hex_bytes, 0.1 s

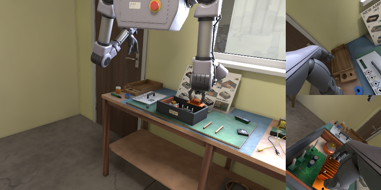R 363 411 1166, 0 100 0, -78 0 63, 53, tips 14 12 125, 23 80 125, 5 80 125, -12 42 56, -28 39 51. L -63 182 1459, 0 100 0, -43 0 -90, 96, tips 15 12 123, 26 -105 124, 5 -106 125, -16 -106 122, -40 -102 103. Base. Camera 536, 2 32 95, 100 -7 0

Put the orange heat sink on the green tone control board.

81C8348557EF7FF82B9B3800800800800800800800800800800800800800800800800800800800800800000800800800800800800800800800800800800800800800800800800
